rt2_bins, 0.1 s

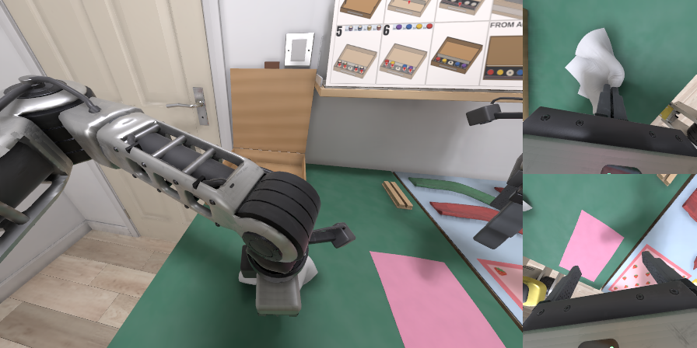R 330 -341 167, 0 0 -100, 61 -79 0, 110. L 280 -11 47, 19 -3 -98, -98 -4 -19, 2. Base. Head 3 33. Camera 129 4 366, 84 4 -55, 5 -100 0

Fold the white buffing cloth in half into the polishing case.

0 128 128 128 128 128 128 0 127 131 126 125 130 139 251 128 128 128 128 128
